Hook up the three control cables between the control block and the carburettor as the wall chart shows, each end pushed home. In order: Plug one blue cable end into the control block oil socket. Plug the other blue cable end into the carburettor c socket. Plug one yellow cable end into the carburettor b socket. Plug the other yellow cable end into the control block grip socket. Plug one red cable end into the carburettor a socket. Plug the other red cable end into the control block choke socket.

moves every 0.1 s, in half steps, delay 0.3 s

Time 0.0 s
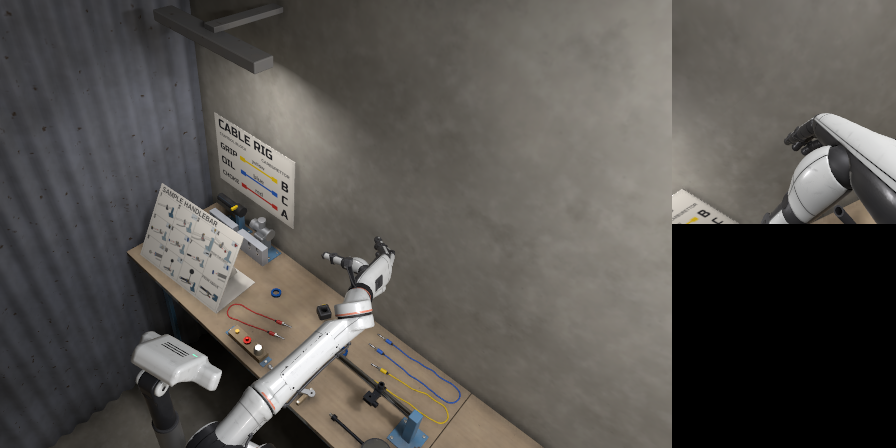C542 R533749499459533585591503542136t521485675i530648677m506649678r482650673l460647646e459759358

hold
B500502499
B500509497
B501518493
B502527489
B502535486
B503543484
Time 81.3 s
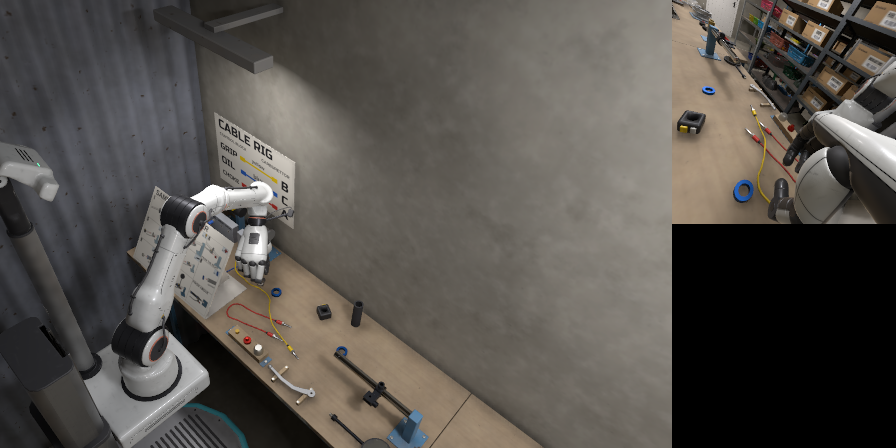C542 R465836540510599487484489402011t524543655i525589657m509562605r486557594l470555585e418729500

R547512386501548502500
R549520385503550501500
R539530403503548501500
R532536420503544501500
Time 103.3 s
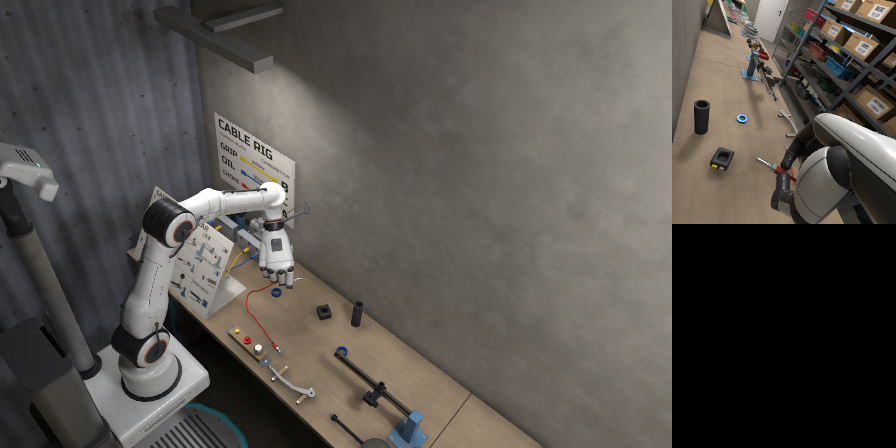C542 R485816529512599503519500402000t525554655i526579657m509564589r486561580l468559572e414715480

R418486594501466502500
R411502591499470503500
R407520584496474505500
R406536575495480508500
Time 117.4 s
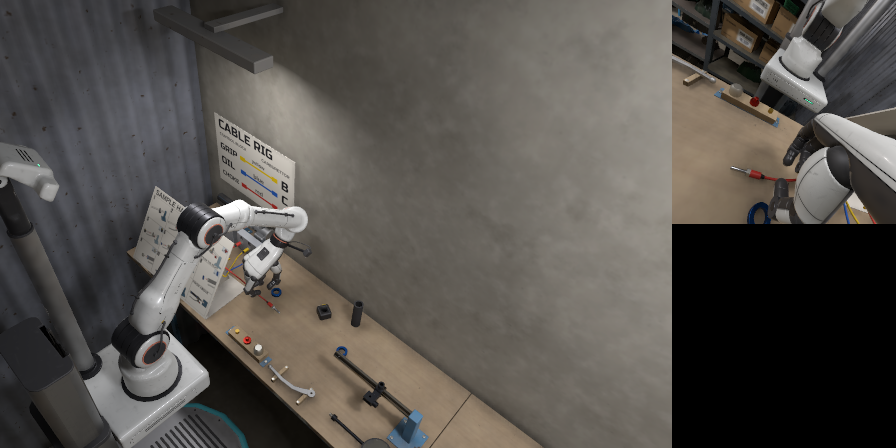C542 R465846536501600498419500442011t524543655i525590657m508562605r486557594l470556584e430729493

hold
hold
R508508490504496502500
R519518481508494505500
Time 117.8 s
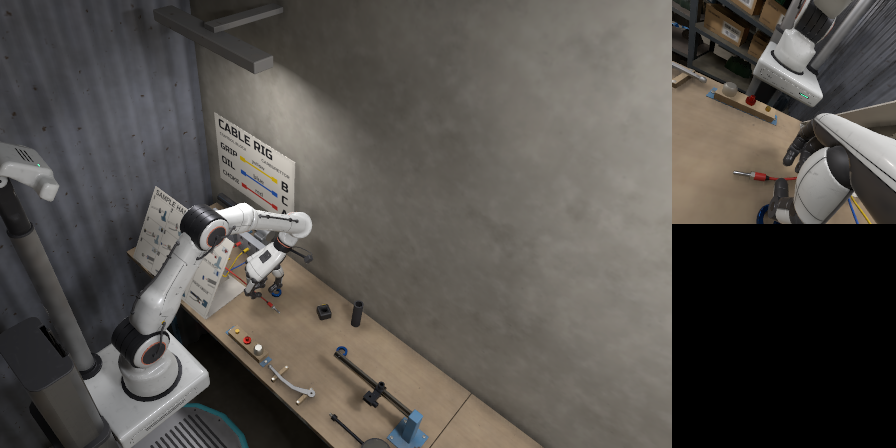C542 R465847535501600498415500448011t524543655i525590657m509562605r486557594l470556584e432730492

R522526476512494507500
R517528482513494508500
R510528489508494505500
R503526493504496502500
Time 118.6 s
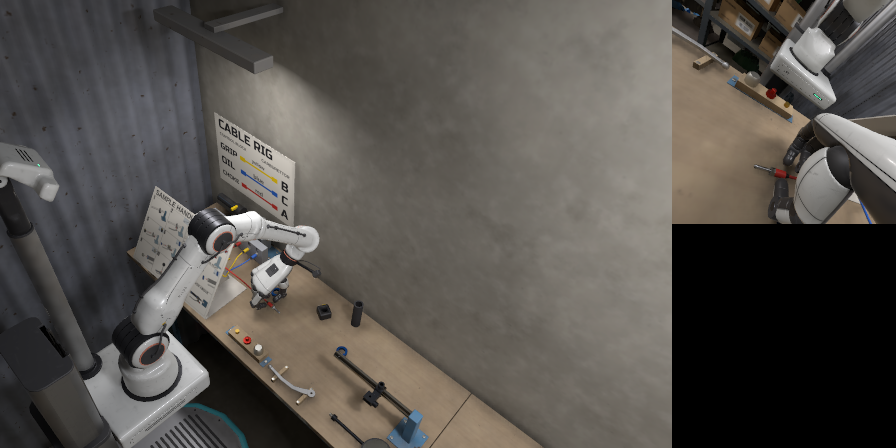C542 R470856531494600507418499443011t524543655i525590657m508562605r486557594l470556584e437732491

hold
Rt500505500i500498501
Rt500507500i500496501
Ri500495501
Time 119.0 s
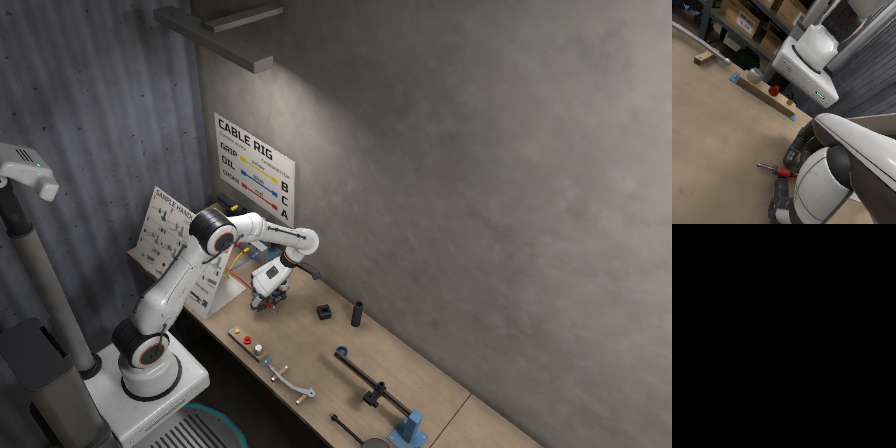C542 R470858531495600507418500443011t524543655i525589656m508562605r486557594l470556584e438733492

Ri501495500
Rt500502500i501495500
Ri501495500
Rt500503500i500495500
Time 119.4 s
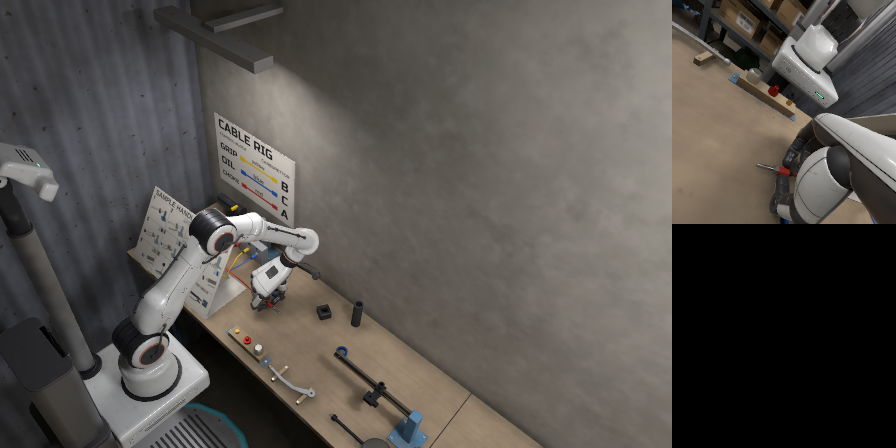C542 R469858531495600507418500443003t524550655i525586657m509561605r486557594l470556584e437733492

Rt500500499i500499499
Rt500504497i500496498m500500497r500501497l500500497
Rt501507495i501493496m500500495r500500496l501500496
R499498498r500500496
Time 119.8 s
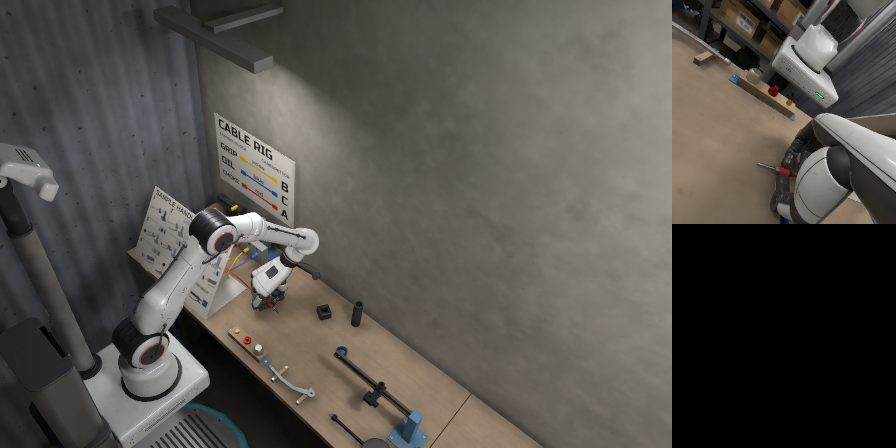C542 R469858531495600507418500443000t524551655i526582657m508561605r486557594l470556584e437733492

R499490498t501508497i501492497m500500495r500500496l501501496
R499480498m500500496r500500496
R501472497m500500496r500501496l501501497
R501470497m500500496r500501496l500501497
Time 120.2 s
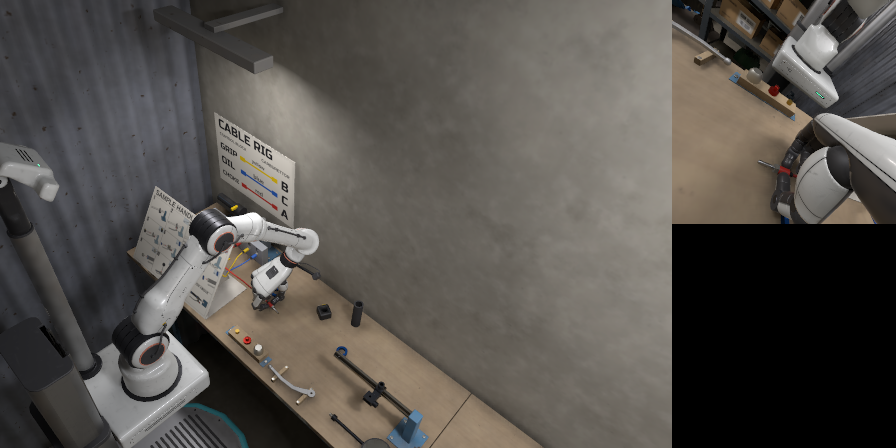C542 R470858531495600507418500443000t525552653i526581656m509562600r486557590l470556581e437733492

R499474498i502492496m500500496r500501496l500501497
R500480500m500500496r499501496l500501497
Rm500501496r499501496l500501497
R499496498
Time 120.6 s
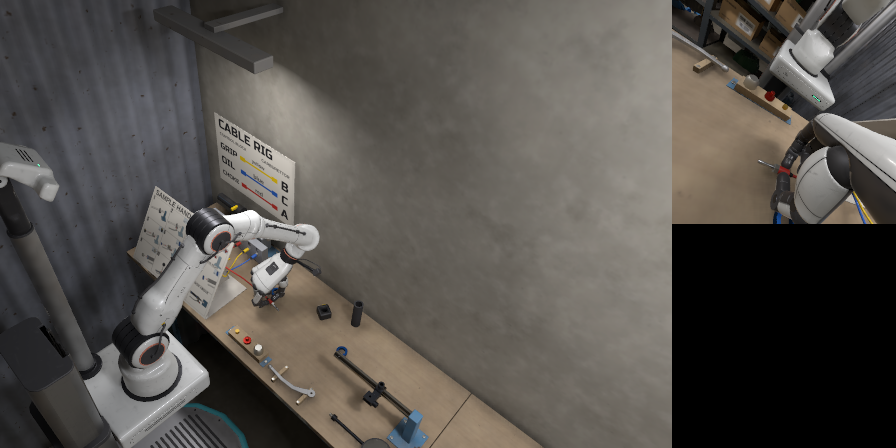C542 R470852531495600507418500443000t525552654i526581656m509562594r486558585l470557576e436731490

Rm500502498r500502498l500501499
hold
hold
hold
R499490498499492498500t501513495i502487493m500500501
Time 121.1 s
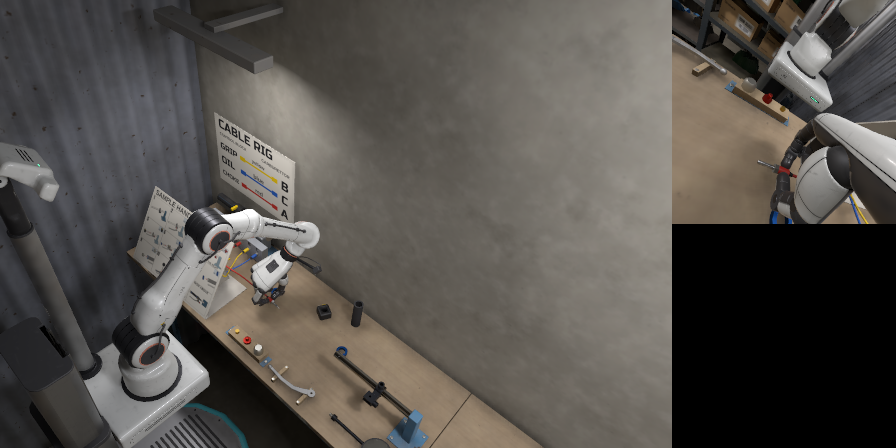C542 R470851531495600507418500443000t525552654i526581656m509563589r486559580l469559573e435730490

R500480500497482495500t502518492i503481489
R500464507496468491500t502518491r499501500
R503450515495456489500t502519491i503480488
R505436526494448487500m500500499r500501499
R507430533493444485500r500501499
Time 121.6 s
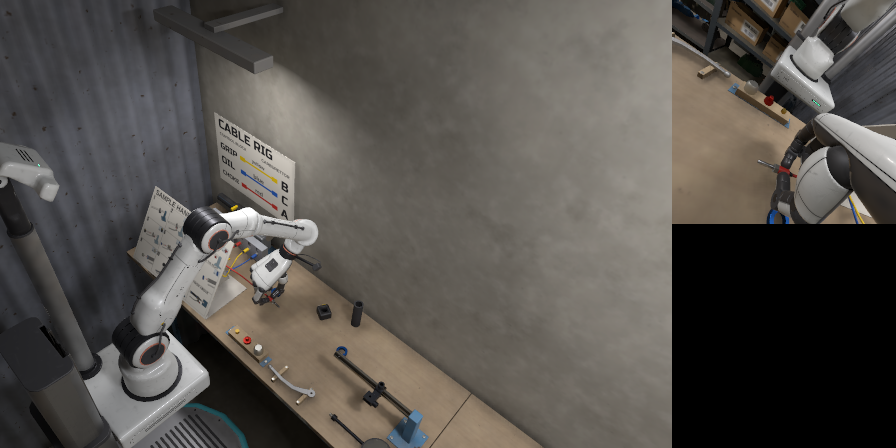C542 R470849531496600506422501438000t525553654i527581656m509564590r486560580l469559573e434729490

R503424541493442485500
R500424548494440487500
R490424551495440492500
R480424558496440493500
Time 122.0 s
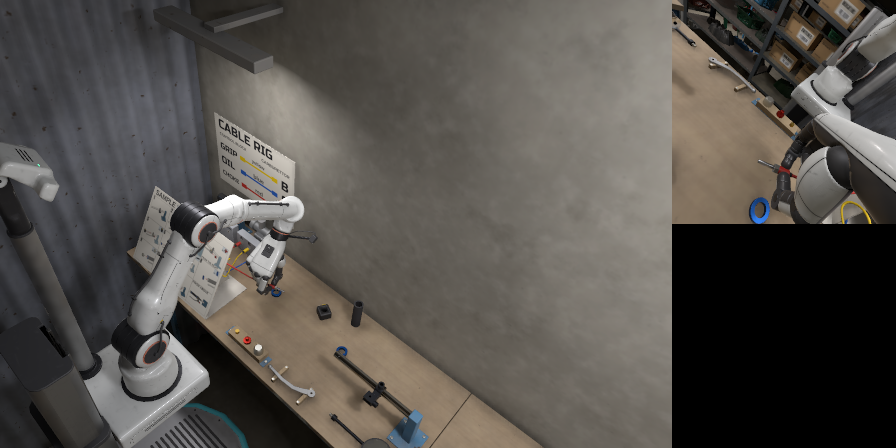C542 R471836536503600503450504413000t524554654i526580656m509564589r486561580l469559573e425726492

R466428565497440492500
R453436571498440494500
R432448580498440497500
R420464583497446499500
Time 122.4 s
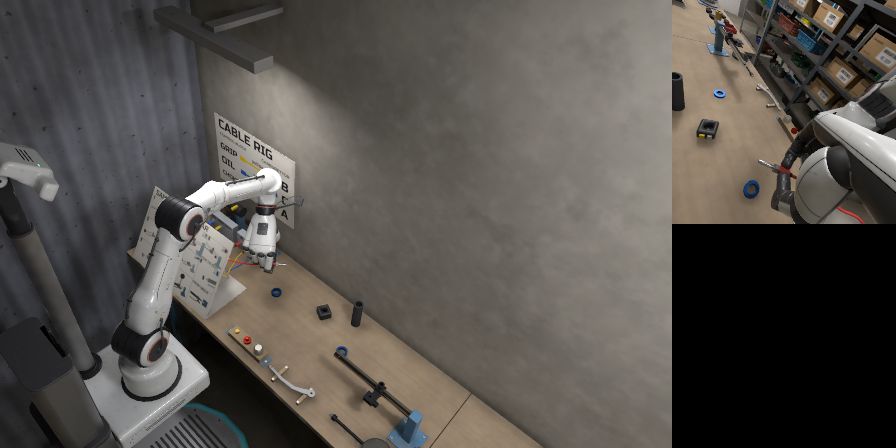C542 R470820548509600503493503400000t524554654i526580656m509564589r486561580l469559573e416722493

R409480583497452502500
R401498579495458508500
R404528569494466513500
R412554559496476517500
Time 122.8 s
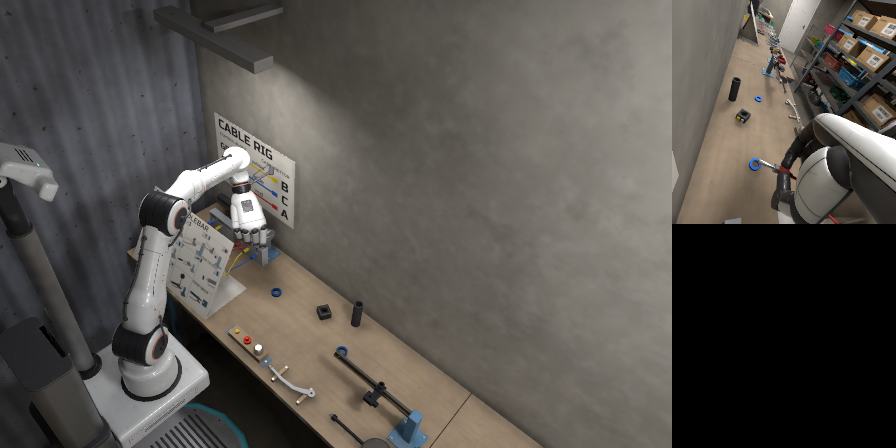C542 R457809565509599505536501407000t524554654i526580656m509564589r486561580l469559573e406721494

R416576550498486516500
R419588541499492513500
R421594537504496509500
R425592539510500505500
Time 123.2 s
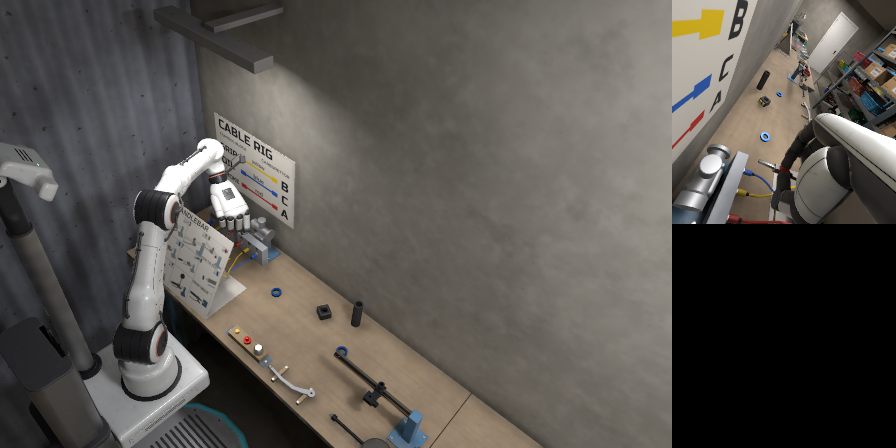C542 R436814580501600501559500419000t524554654i526580656m509564589r486561580l469559573e399726504

R433584541513504501500
R445574540513504501500
R466554529513502501500
R483538518510502501500
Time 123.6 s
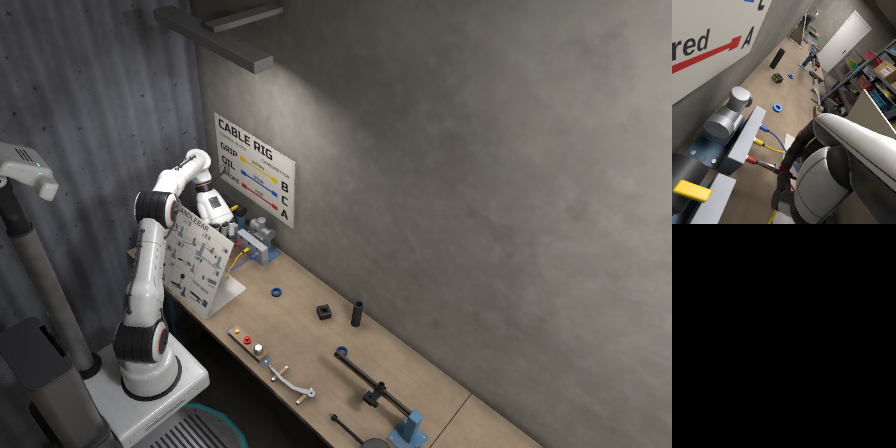C542 R419834590495600501561504421000t524554654i526580656m509564589r486561580l469559573e394736514

R495516508507502500500
R500504500
hold
hold
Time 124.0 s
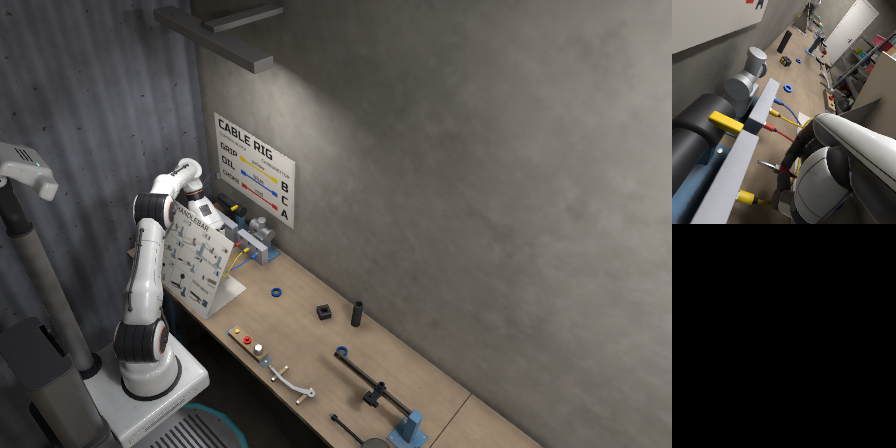C542 R410847598496600508560509420000t524554654i526580656m509564589r486561580l469559573e390743519

R507498503501496502500
R513498508501494502500
R514498510
R511498510
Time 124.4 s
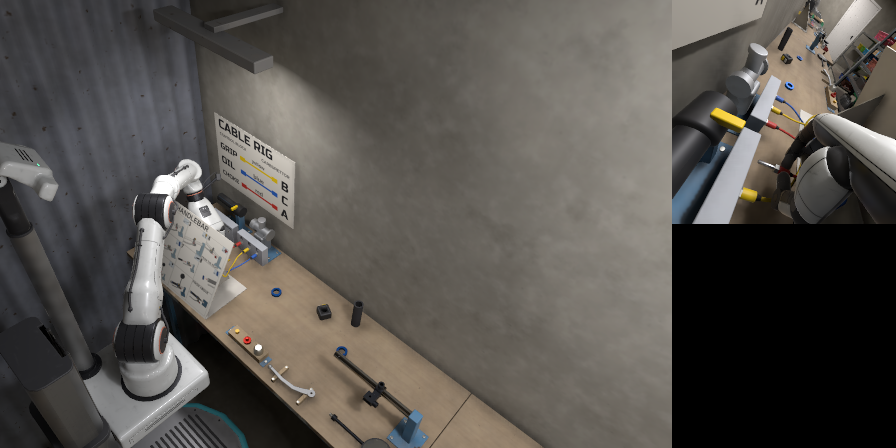C542 R410847598496599509560510420000t524554654i526580656m509564589r486561580l469559573e390742519

R511500510
R511500510
R510500508
R510500508
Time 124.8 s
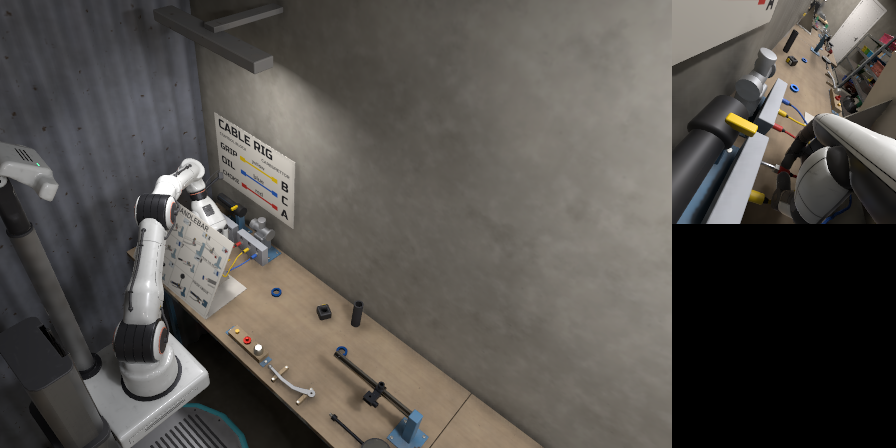C542 R413847600495599509562510422000t524554654i526580656m509564589r486561580l469559573e392744520

R511498510
R511498510
R509498506
hold
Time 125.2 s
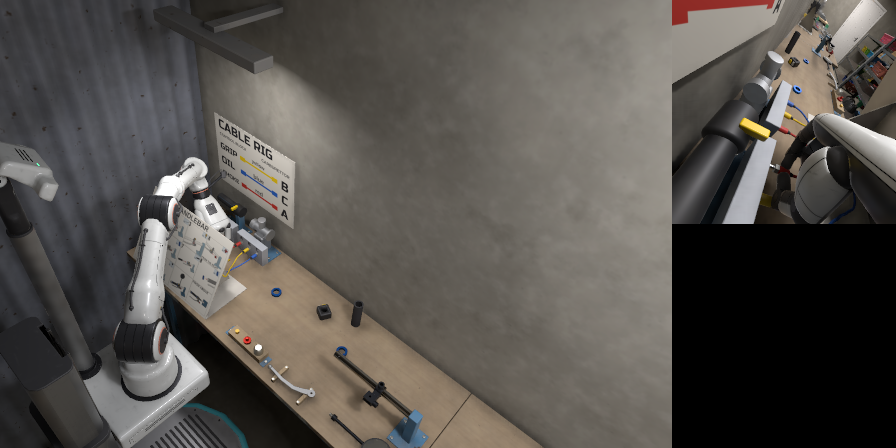C542 R415848603495599509561510422000t524554654i526580656m509564589r486561580l469559573e392746522

Rt504518492
hold
Rt503513494i503484491
Rt501505498i501494497
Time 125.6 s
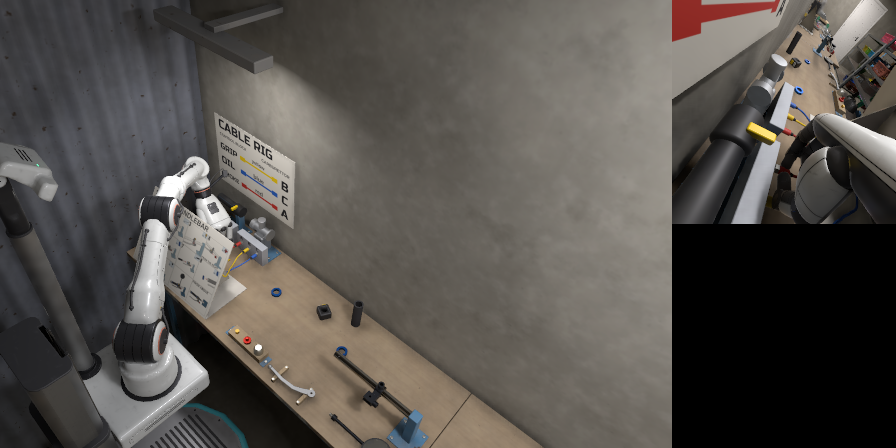C542 R416848604495599510561511422000t524554654i526580656m509564589r486561580l469559573e393747522

Rt500499500i500501500
Rt500499500
Rt500498499i500501499
Ri500501499
Rt501499500
Rt501499500
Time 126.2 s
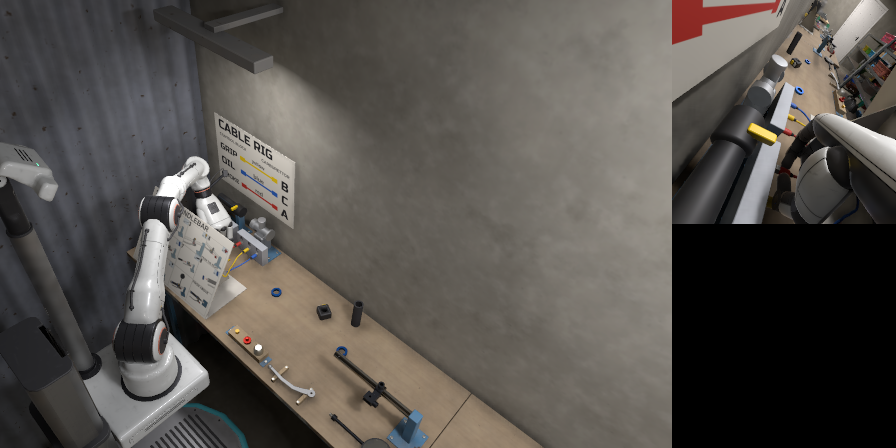C542 R416848604495599510561511422000t523552654i525582657m509564589r486561580l469559573e393747522

R501498497500498500500
R497498495500494500500
R493496490500488500500
R491494487500486500500t501499501
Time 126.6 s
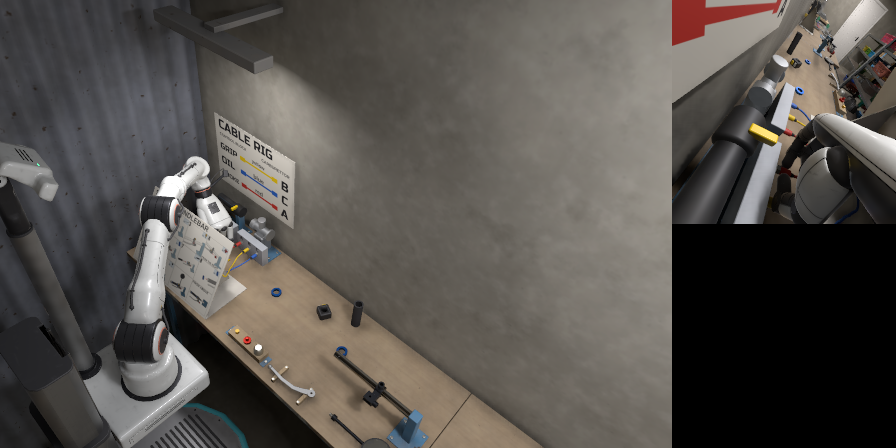C542 R416848604495599510562511422001t523551653i525583656m509564589r486561580l469559573e393747523

R491492487499486498500t500499501r501500500l499500500
R492494488499486498500t500500501
R493494490500486500500m500499505r500499502l500499502
R496496491m500499508r499499505l502497507
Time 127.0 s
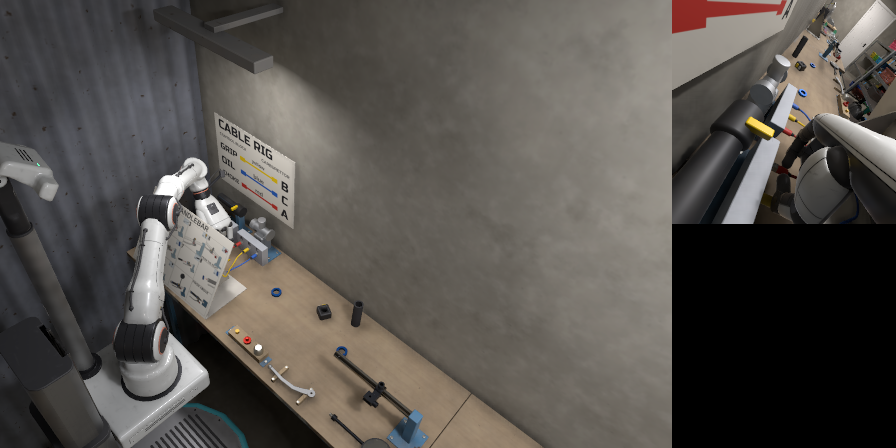C542 R415847603494599510567511427002t524550653i525583656m509564589r486561580l469559573e392744520

Rt500499500m500499508r499498505l501498504
Ri500500501m500501506r500497509l501498507
Rm500502505r500498507l501499506
Rt500503500i500498500m500499508r500499507l501499506
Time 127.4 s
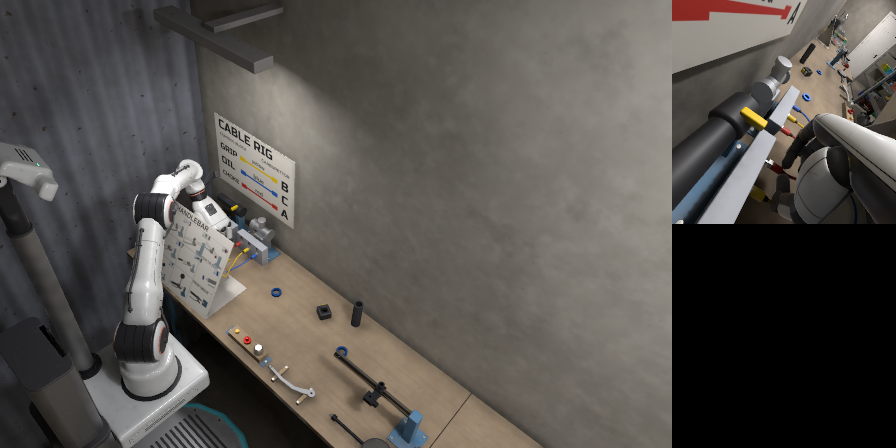C542 R414847601494599509574510433002t524550654i525584656m509563594r486560582l469558575e391741518

Rt501505500i501495500r500500504
Ri500495500
Rt500504500i500495500
Rt500503500i500500499
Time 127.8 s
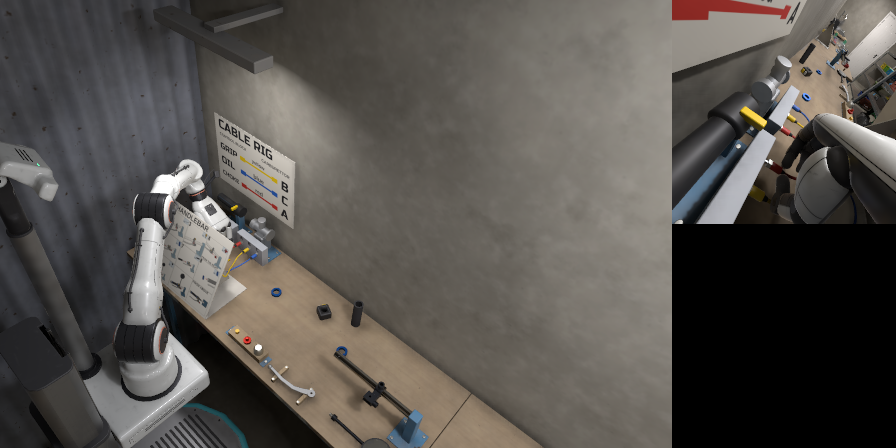C542 R414847601494599509573510433002t524550654i526584657m509563602r486557592l469555583e391741518

Rt500501499i501496498m500501500
Rt501506496i502491495m500500496r500500496l501501497
Rt502511493i503486493l501501496
R502496499t502514492i502486492m500500495r500500496
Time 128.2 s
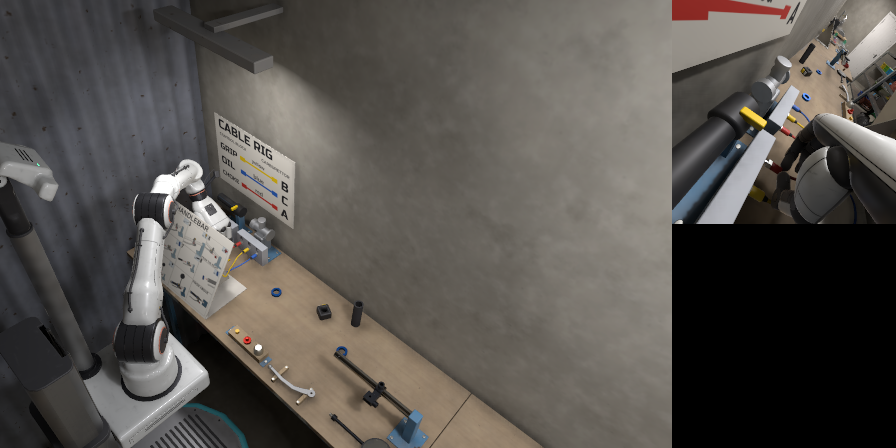C542 R414847601494599509573510433000t524555655i526580657m509561605r486557594l470555584e391741518

R506496506t502515492i502486492m500500495r500500496l501501496
R511496510t502517491i503483491r500500496
R515496516t503519489i504481489m500500496r500501496l501501497
R519496519t504520489m500500496r500501496l500501497
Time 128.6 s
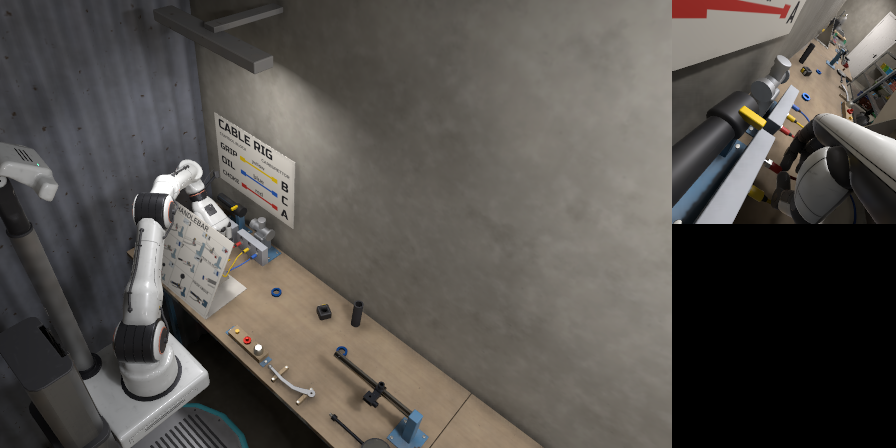C542 R414847601494599508573510433000t524555654i526577656m509562601r486557590l470556581e391741518

R521496522i503480488m500500496r500501496l500501497
R520496520m500500496r499501496l500501497
R521494522m500501496r499501497l500501497
R524496525
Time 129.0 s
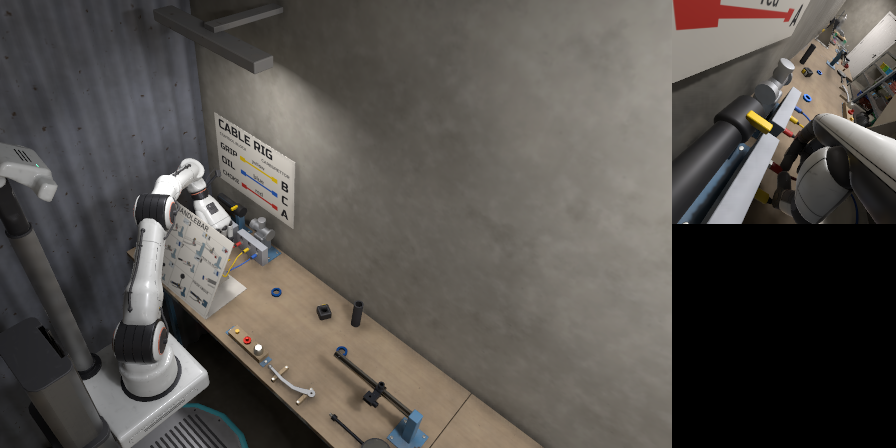C542 R415847603494599508573510433000t523555655i526577656m509562595r486558585l470558577e392743520

R524496525t505520488i504479487m500502498r500502498
R519496521
R508496509
R502496499
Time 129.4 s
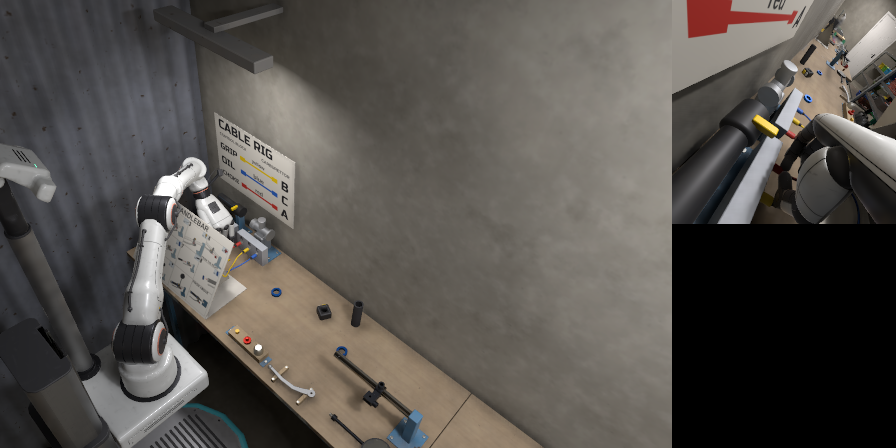C542 R416847604494599508573510432000t521556655i526579657m509563590r486559581l469559573e392745521

R495496492
R491496487
R491498487
hold
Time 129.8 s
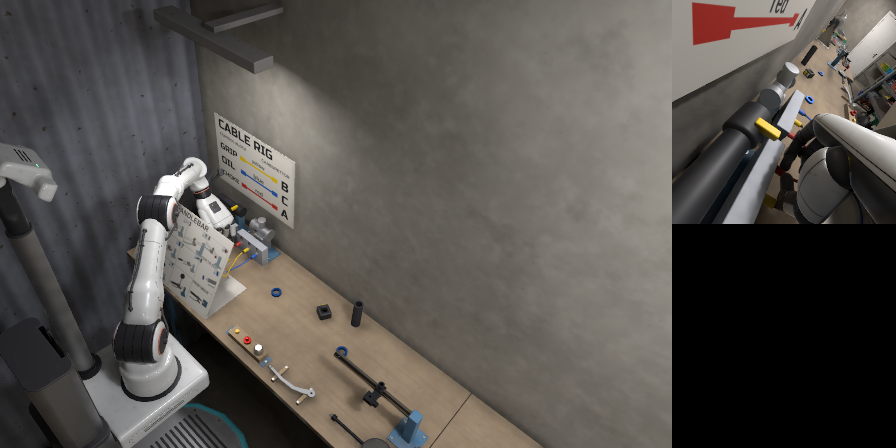C542 R417847605494599509573510432000t518555655i527578657m509564589r486560580l469559572e392744520

hold
hold
hold
Rt504515490i502485491m500499503r500499502l501499502
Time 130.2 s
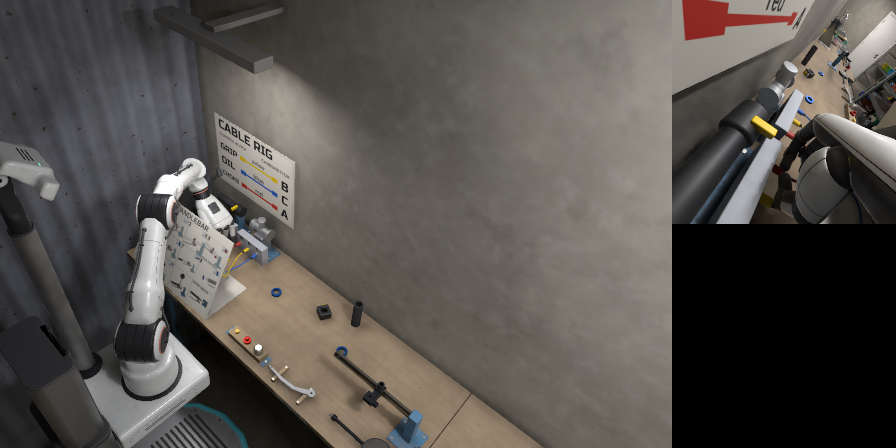C542 R416847604494599509574511433000t522555656i528578657m509564589r486560580l469559572e392743519

Rt502503497i499498497m500499508r500499505l501499505
Rt501494500i497507500m500498514r500497512l502496508
Rt500492500i495509500m500498511l501498509
Rt500492500i498509501m499500508l500499506
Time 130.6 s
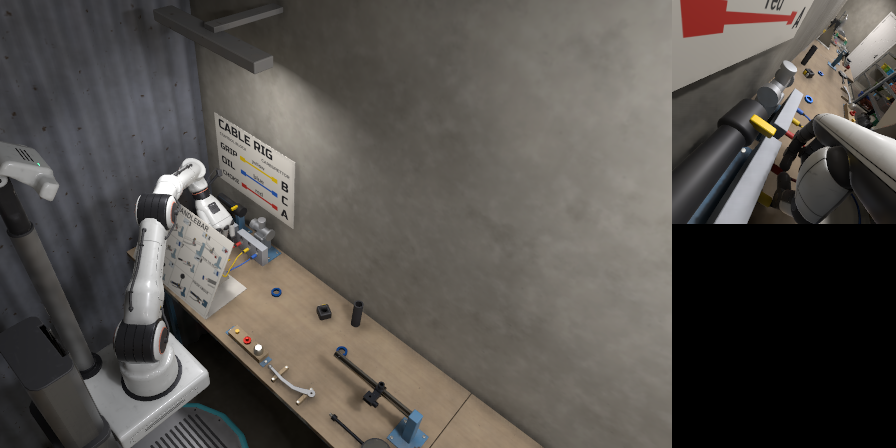C542 R416847603494599508573510433000t524554656i529578657m509564590r486560580l469559573e392743519

Rt500497499i499503500r500500503l500500503
Rl500500502
hold
hold
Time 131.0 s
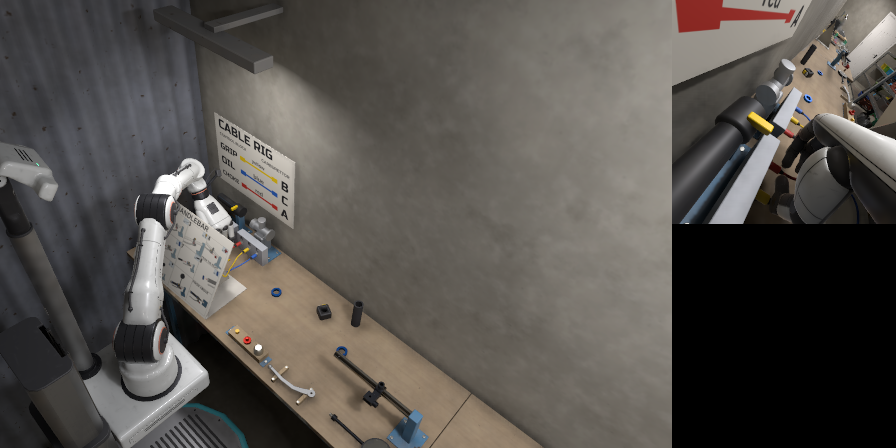C542 R415847603494599508573510433005t525547655i526586657m509561604r486557592l470556583e392742519

hold
Rt500502500i500497500
Rt500503499i500497499m500500499l500500499
Rt500502500i500498500m501500500l500499500
Rt500503499i500497498m500500499r500500499l500500499
Rt500506498i501493497m500500496r500500496l501500496
R502496499t500499500i500499500m499500500r499500500l501500500
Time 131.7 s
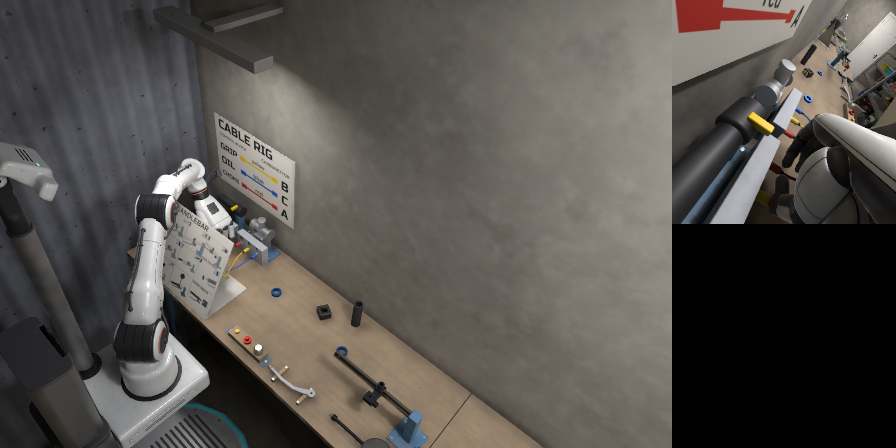C542 R415847603494599509573510433004t525549654i525585657m509562605r486557593l470556585e392742519

R503496501t500502500i500497500m500500499r500500499l500500499
Rt499497502i499503502m500500503r500500503l500500503
Rt500498501
hold
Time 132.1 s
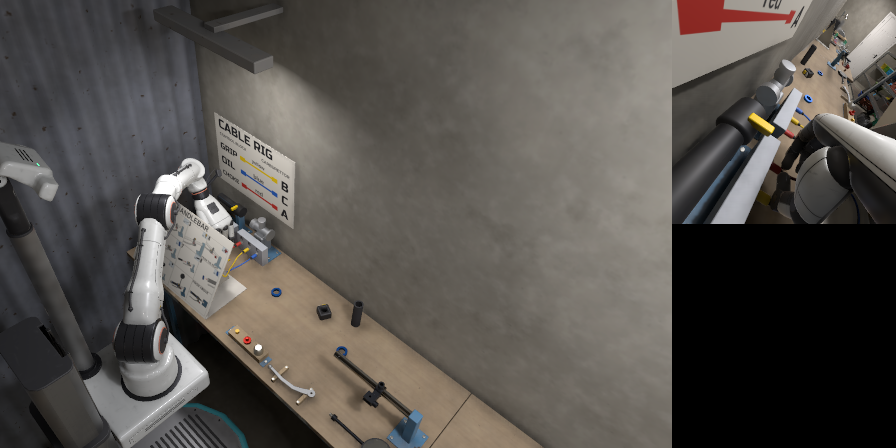C542 R416846603494599509573510433000t525552653i526582655m509561603r486557592l470555583e392743519

Ri500501500
Rt500503500i501497500
Rt500505500i501495500
hold
Rt500504500i500495500
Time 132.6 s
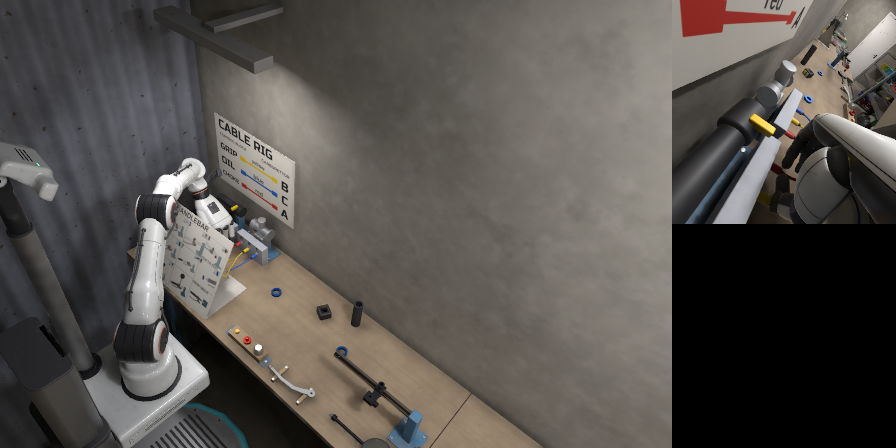C542 R416846603494599509573510433002t525550654i525584657m509561605r486557594l470556585e392743519

Rt500498500i499500500
Rt501504498i501495497m500500498r500500498l500500498
Rt501508495i502491494m500500495r500500496l501500496
Rt501510495i502490494r500500496
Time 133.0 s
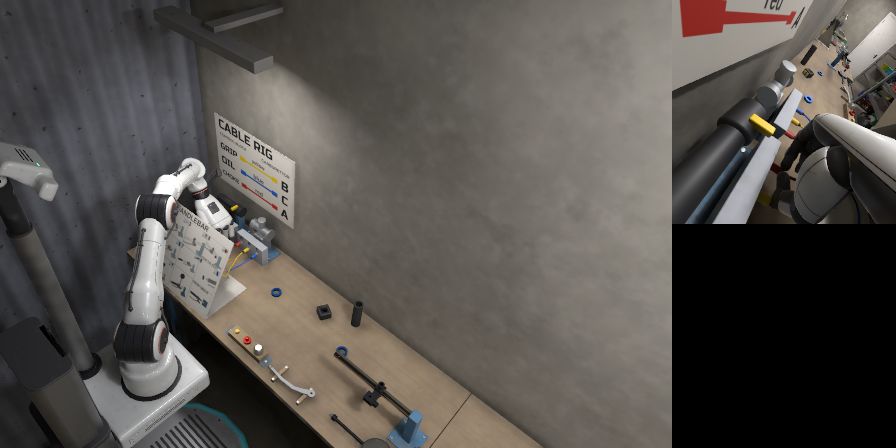C542 R416846603494599509573510433000t524554655i526579657m509561605r486557594l470556585e392743519

Rt501509496i502491496m500500495r500500496l501501496
R505496504m500500496r500500496l501501496
R508496509i501491496m500500496r500500496
R513496513t501510495i501489494m500500496r500501496l500501497
R518496517t503512494i502487492m500500496r500501496l500501497
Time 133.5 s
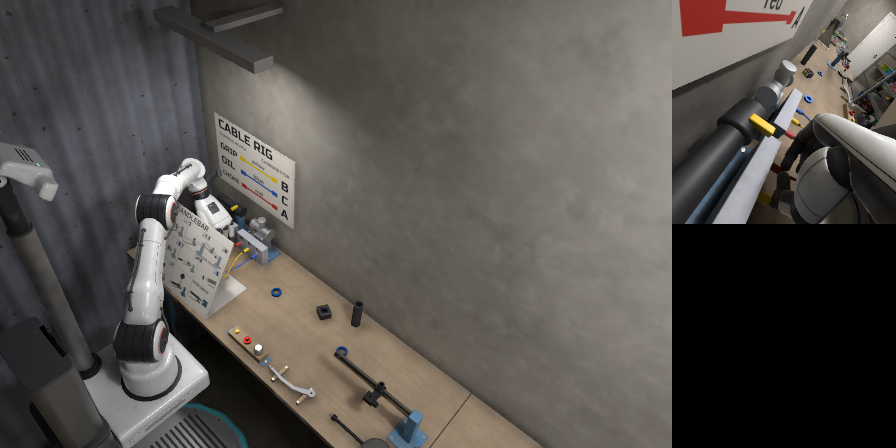C542 R416847603494599508573510433000t525554654i526579656m509562600r486557589l470556581e392743519

R519496519t504513493i503485492m500500496r500501496l500501497
R516496518t505515492i503485491m500501496r499501497l500501497
R514496515i503484491r499502498
Ri504483490m500502499r499502499l500501499
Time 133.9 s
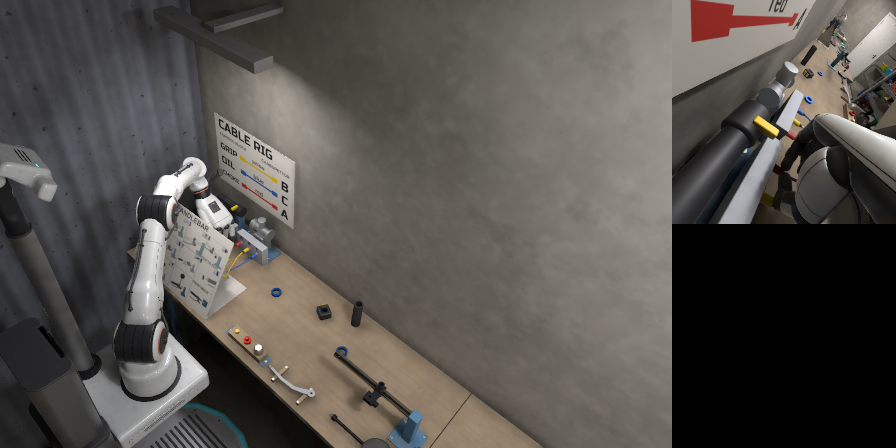C542 R417846605494599508573510433000t521554655i526580657m509562594r486557584l470557576e392745521

R503496501t507516491i504482489r500502499
R496496491
R490498485t506517491i499482489
R486496483t504518490i497481488
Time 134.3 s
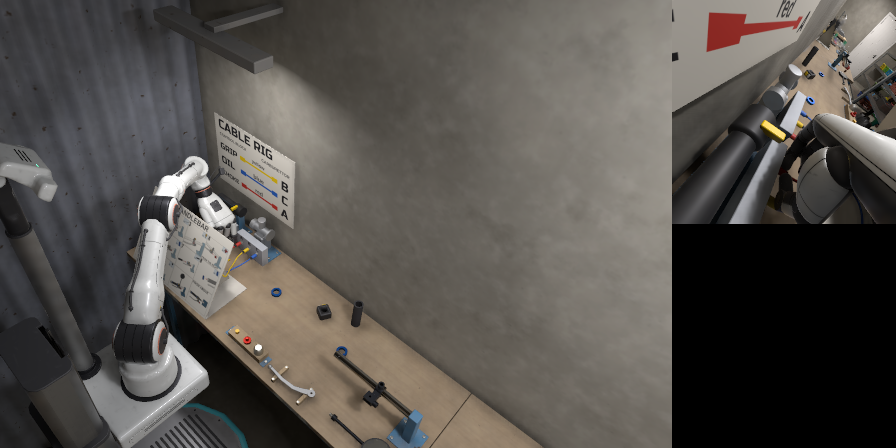C542 R418846606494599508573510432000t520554654i526580658m509563590r486559581l469559573e393746522

R486498483
Rt501520489m500500499r499501499
hold
hold
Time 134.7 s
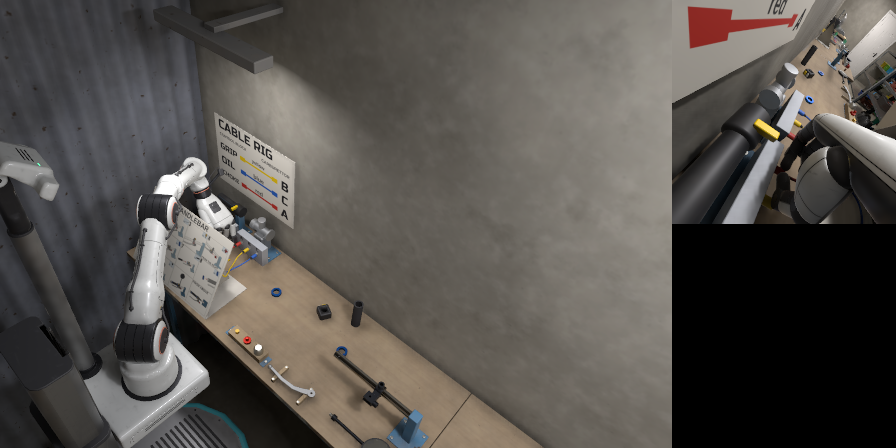C542 R417846604494599509573511432000t525553655i526579657m509564591r486560581l469559573e392743520

Rt500516491i503485491l500500499
Rt500505497i501495497l500500499
Rt500499500i500501500l500500501
Rt500498500l501500501
R497498495t500498500i500502500
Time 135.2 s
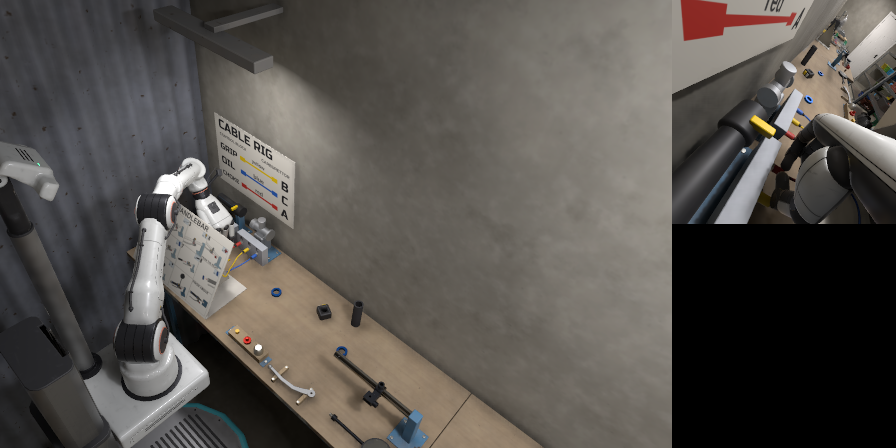C542 R416846604494599509573510433000t526553655i526579657m509564590r485561580l469559573e392743519

Rt500497500i500503500
Rt500495500i499506500m500499503r500499502l501499502
Rt499496500m500499508r500500505l500499502
Rm500499508r500498507l501496505
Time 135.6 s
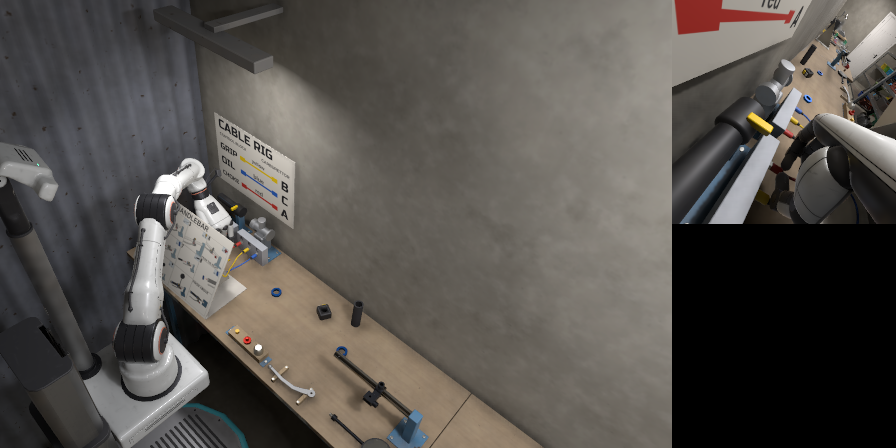C542 R415846603494599509573510433000t526552655i526580657m509564590r485561580l469559573e392742519

Rm500500509r500499506l501497505
Rt499500500m500499507r500500505l501499503
Rr500500503l501500502
Rm499500503r500500503l501500502
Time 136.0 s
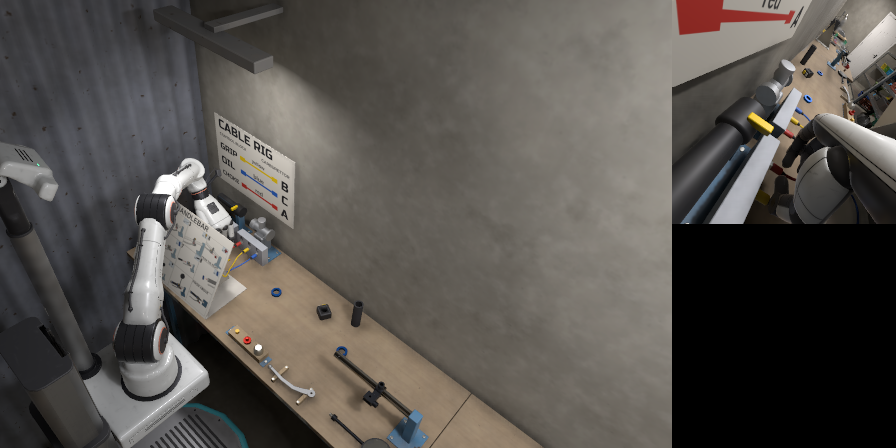C542 R415846603494599509573510433006t525547655i525586657m509562597r485560585l469557576e392742519

Rm499500502l501499503
Rr500499502
Rt500502500i500497500r500498503l500500503
Rt500503498i500496498r500498501l500501502
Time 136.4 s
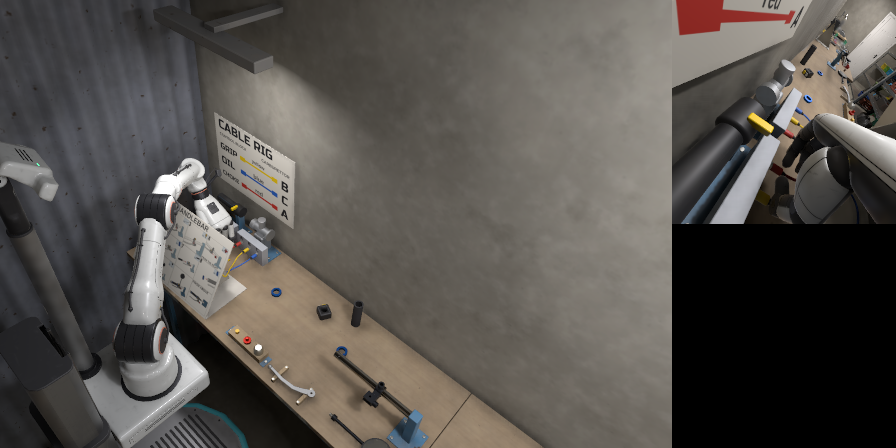C542 R415846603494599509573510433006t524547655i525587657m509561604r486559591l470555582e392742519

Rt500502500i500497500m500501501r500499501
Rt501503499i501496498m500501500r500500499
Rt500500501i500499500m500501501r500500501
R500498496
hold
R498498497
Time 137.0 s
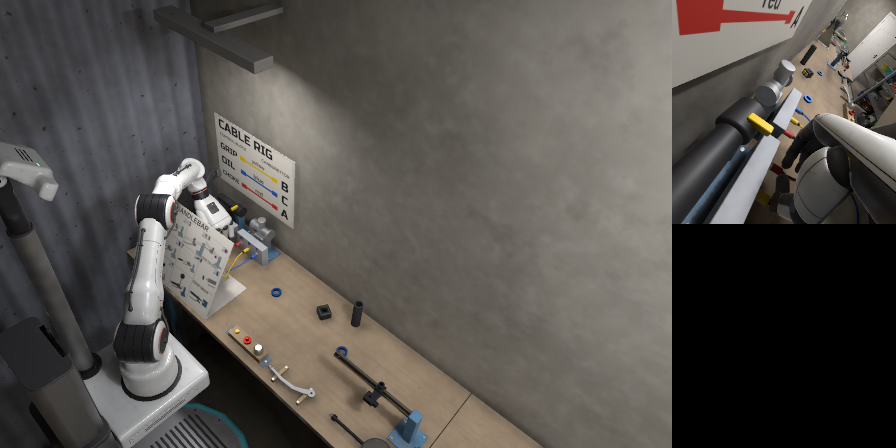C542 R415846603494599509573510433001t525550654i526583656m509562604r486557593l469556584e392742519

hold
hold
hold
Rt500505500i501495500
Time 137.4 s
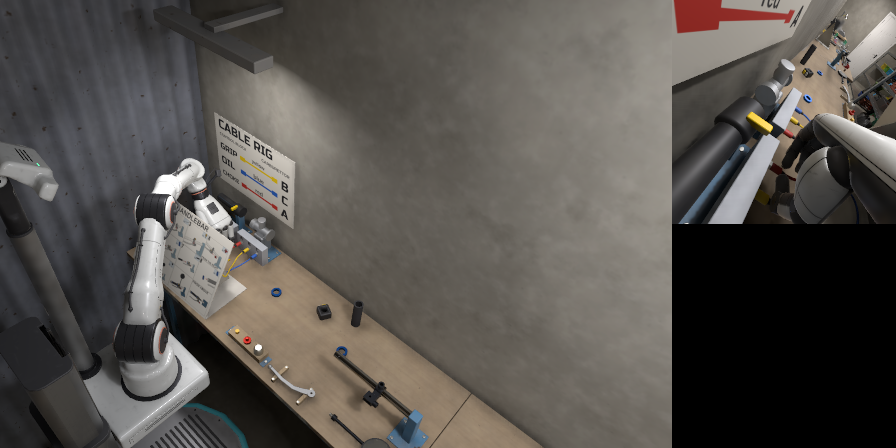C542 R415846603494599509573510433002t525550655i525584657m509562605r486557594l469556584e392742519

hold
Ri501495500
Rt500503500i500499500
Rt500499500
Rt501505497i501493497m500500498r500500498l501500499
Rt502511494i502487493m500499495r500500496l501501496
